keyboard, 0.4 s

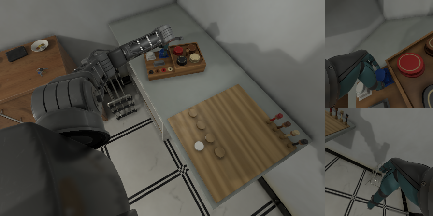R 342 573 -440, 0 100 0, 95 0 31, 96, tips 15 -12 123, 21 106 124, 4 106 125, -13 107 122. L 9 669 734, 1 100 1, 23 1 -97, 29, tips 12 -16 125, 17 -76 125, 6 -45 69, -10 -42 62. Base. Head 72 64. Camera 1501, 0 90 44, 100 0 0

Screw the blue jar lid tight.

L> x20 thumb -3 -18 -3 index 2 17 -3
